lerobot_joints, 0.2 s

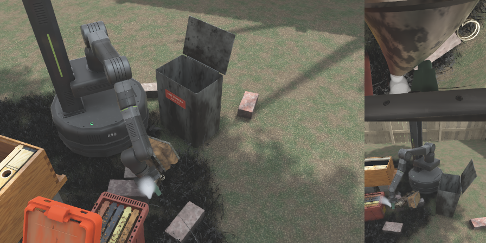R joints 89 90 41 40 30 -33, 100 -728 199, 33 -39 -86, 94 10 32, 0. Torso joints 71. Camera -117 -1586 1471, 27 67 -69, 92 -40 -2
{"j1.pos": 88.6, "j2.pos": 90.1, "j3.pos": 41.4, "j4.pos": 40.5, "j5.pos": 29.7, "j6.pos": -32.8, "grip.pos": 0, "t1.pos": 70.7}

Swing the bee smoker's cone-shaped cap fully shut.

{"j1.pos": 88.9, "j2.pos": 90.2, "j3.pos": 41.6, "j4.pos": 40.8, "j5.pos": 29.6, "j6.pos": -33.4, "grip.pos": 0, "t1.pos": 70.7}
